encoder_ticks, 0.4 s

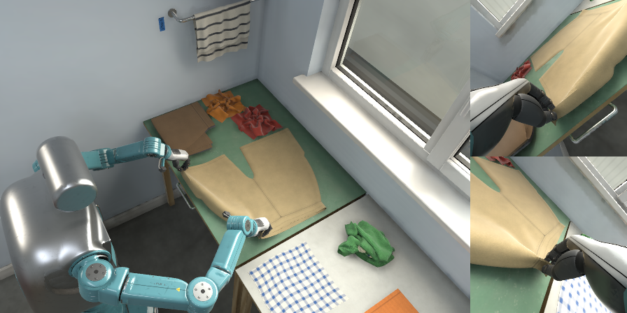R joints 88 41 -85 81 -126 58 -131, 663 -246 857, 0 0 -100, 100 0 0, 1, tips 16 51 122, 22 67 124, 4 66 124. L joints 44 28 -30 114 21 -95 37, 547 193 859, 0 0 -100, -100 -1 0, 0, tips 16 -44 124, 21 -58 124, 5 -57 124. Torso joints 236. Base. Camera 188 -773 2218, 35 52 -78, 85 -52 3
3047,2514,1086,2968,613,2713,553,1,16,51,122,22,67,124,4,66,124,2549,2362,1702,3343,2292,963,2471,0,16,-44,124,21,-58,124,5,-57,124,236,0,0,2048

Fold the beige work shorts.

3056,2582,1088,3108,618,2779,602,0,19,71,111,21,52,120,4,61,122,2523,2380,1721,3451,2322,869,2500,0,18,-69,110,20,-43,118,5,-48,120,236,0,0,2048
